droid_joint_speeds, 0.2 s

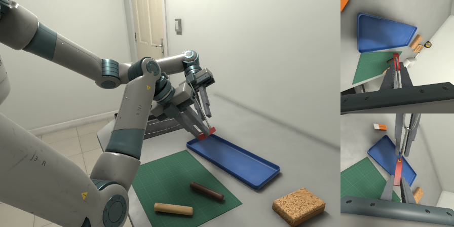R joints 25 -7 -45 108 -18 -107 163, 600 33 130, 60 -10 -79, 63 -55 55, 21. L joints 45 27 -36 72 -83 88 62, 650 107 148, -17 -81 -57, 66 -52 54, 16. Torso joints 807. Camera 320 -512 476, 29 86 -41, 94 -34 -6

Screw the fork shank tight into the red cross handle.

[0.00, 0.00, 0.00, 0.00, 0.00, 0.00, 0.00, 1.00, -0.76, 0.23, 0.38, 0.84, -0.05, -1.10, 2.01, 0.87, -0.001]
